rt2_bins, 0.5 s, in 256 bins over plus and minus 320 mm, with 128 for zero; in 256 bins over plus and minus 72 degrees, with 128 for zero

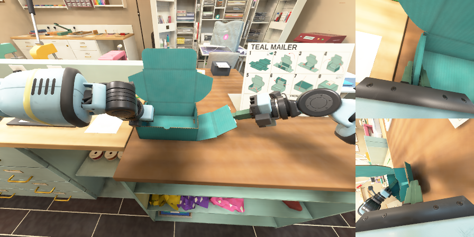R 561 -204 927, 39 72 -57, -3 -61 -79, 0. L 589 137 884, 56 -1 -83, -5 -100 -2, 13. Base. Head 0 42. Camera 225 -1 1220, 74 0 -67, 0 -100 0

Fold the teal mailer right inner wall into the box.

0 128 141 134 128 127 127 255 128 128 128 128 128 128 224 128 128 128 128 128
